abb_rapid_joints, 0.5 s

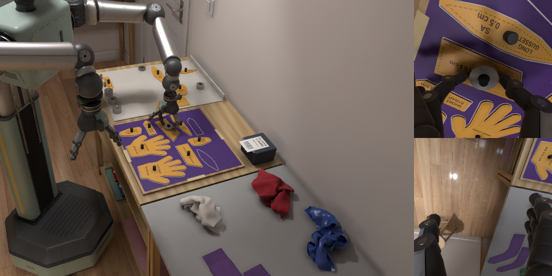R joints 138 47 -130 110 -77 29 85, 491 -302 339, -1 0 -100, 50 87 0, 126, tips 0 -75 145, 23 74 147, 0 74 147, -23 74 147. L joints 87 43 -115 95 -63 -4 -54, 511 268 35, -1 0 -100, 97 -26 -1, 49, tips 0 34 145, 23 -97 134, 0 -32 147, -23 -94 136. Torso joints 789. Base. Camera 1064 -1123 1197, -19 75 -63, 94 32 10
T_ROB_R: MoveAbsJ [138.5,46.9,-130.5,110.3,-77.5,28.6,84.9], vmax, fine, tool0;
T_ROB_R: g_MoveTo 126.1;
T_ROB_R: Set_thumb [0.0,-75.3,145.1];
T_ROB_R: Set_index [23.0,73.6,146.7];
T_ROB_R: Set_middle [0.0,73.6,146.7];
T_ROB_R: Set_ring [-23.0,73.6,146.7];
T_ROB_L: MoveAbsJ [86.7,43.5,-114.7,95.0,-63.4,-4.2,-53.9], vmax, fine, tool0;
T_ROB_L: g_MoveTo 48.7;
T_ROB_L: Set_thumb [0.0,34.4,144.8];
T_ROB_L: Set_index [23.0,-96.7,133.9];
T_ROB_L: Set_middle [0.0,-32.0,146.8];
T_ROB_L: Set_ring [-23.0,-93.9,136.0];
Set_torso [788.7];
Set_base [0.0,0.0,0.0];

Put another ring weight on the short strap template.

T_ROB_R: MoveAbsJ [138.5,46.9,-130.5,110.4,-77.5,28.6,85.0], vmax, fine, tool0;
T_ROB_L: MoveAbsJ [88.5,44.7,-113.9,97.1,-65.3,-3.7,-53.1], vmax, fine, tool0;
T_ROB_L: g_MoveTo 61.3;
T_ROB_L: Set_thumb [0.0,40.4,144.7];
T_ROB_L: Set_index [23.0,-102.6,129.0];
T_ROB_L: Set_middle [0.0,-39.0,146.8];
T_ROB_L: Set_ring [-23.0,-102.5,129.7];
